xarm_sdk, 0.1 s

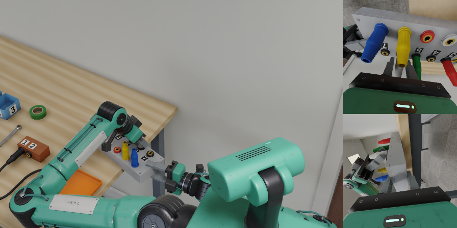R 417 474 22, 1 100 -1, 0 -1 -100, 40. L 477 538 74, 45 -21 -87, 40 91 -1, 32. Camera -701 -144 1438, 66 32 -68, 43 -90 0
right.set_servo_cartesian([416.6, 473.6, 22.0, -90.4, 0.1, -0.7])
right.set_gripper_position(308)
left.set_servo_cartesian([476.6, 538.2, 73.5, -179.3, 29.9, 156.5])
left.set_gripper_position(245)

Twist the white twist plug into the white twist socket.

right.set_servo_cartesian([416.3, 473.4, 23.8, -89.8, -0.2, -0.7])
right.set_gripper_position(229)
left.set_servo_cartesian([476.5, 537.4, 71.9, -179.4, 29.9, 156.5])
left.set_gripper_position(0)
